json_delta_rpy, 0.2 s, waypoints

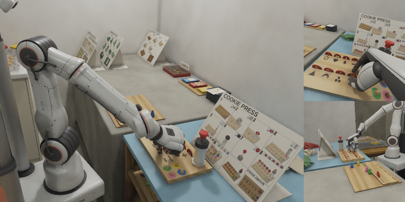R 449 -187 867, 23 35 -91, 91 -42 6, 12, tips 22 41 176, 22 86 178, 9 62 104, -14 57 92, -31 56 82. Base. Camera -196 -792 1520, 60 67 -44, 76 -65 6

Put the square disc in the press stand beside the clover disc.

{"arm": {"position": {"x": -0.1, "y": -0.2, "z": 6.0}, "rotation": {"roll": 0.0, "pitch": 0.0, "yaw": -0.5}, "grip": 0.06, "thumb": {"thumb_x": -1.0, "thumb_y": 2.4, "thumb_z": 0.4}, "index": {"index_x": 0.2, "index_y": -0.4, "index_z": 0.2}, "middle": {"middle_x": -0.2, "middle_y": -0.9, "middle_z": 1.7}, "ring": {"ring_x": -0.1, "ring_y": -0.1, "ring_z": 1.0}, "little": {"little_x": 0.2, "little_y": -0.1, "little_z": 1.7}}, "base": {"forward": -0.1, "left": 0.1, "turn_left": 0.0}}
